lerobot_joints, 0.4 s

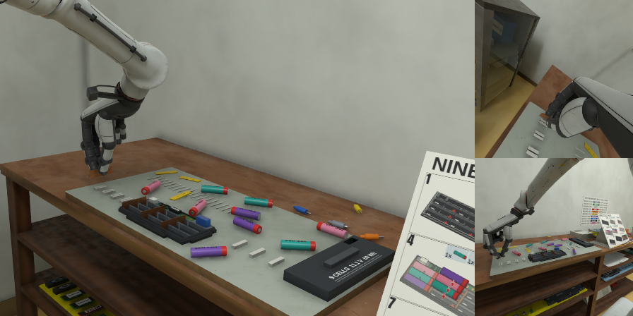R joints -13 18 100 27 69 -115, 562 267 76, 0 5 -100, 7 100 5, 0, tips 21 57 176, 33 75 178, 9 76 177, -14 58 85, -30 57 77. Torso joints 372. Base. Camera -110 -701 437, 74 61 -28, 64 -76 5
{"j1.pos": -13.0, "j2.pos": 17.8, "j3.pos": 100.0, "j4.pos": 27.2, "j5.pos": 68.8, "j6.pos": -115.3, "grip.pos": 0, "thumb_x.pos": 21.3, "thumb_y.pos": 57.1, "thumb_z.pos": 176.0, "index_x.pos": 33.3, "index_y.pos": 74.7, "index_z.pos": 177.7, "middle_x.pos": 8.7, "middle_y.pos": 76.0, "middle_z.pos": 177.1, "ring_x.pos": -13.9, "ring_y.pos": 57.9, "ring_z.pos": 85.1, "little_x.pos": -30.4, "little_y.pos": 57.3, "little_z.pos": 76.6, "t1.pos": 372.3, "forward.pos": 0.0, "left.pos": 0.0, "turn_left.pos": 0.0}

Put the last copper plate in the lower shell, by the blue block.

{"j1.pos": -5.1, "j2.pos": 14.2, "j3.pos": 102.2, "j4.pos": 23.4, "j5.pos": 76.5, "j6.pos": -122.4, "grip.pos": 0, "thumb_x.pos": 22.3, "thumb_y.pos": 70.2, "thumb_z.pos": 171.0, "index_x.pos": 31.4, "index_y.pos": 67.6, "index_z.pos": 174.8, "middle_x.pos": 8.2, "middle_y.pos": 70.5, "middle_z.pos": 174.7, "ring_x.pos": -14.8, "ring_y.pos": 59.2, "ring_z.pos": 80.6, "little_x.pos": -30.3, "little_y.pos": 58.1, "little_z.pos": 74.1, "t1.pos": 372.2, "forward.pos": 0.0, "left.pos": 0.0, "turn_left.pos": 0.0}
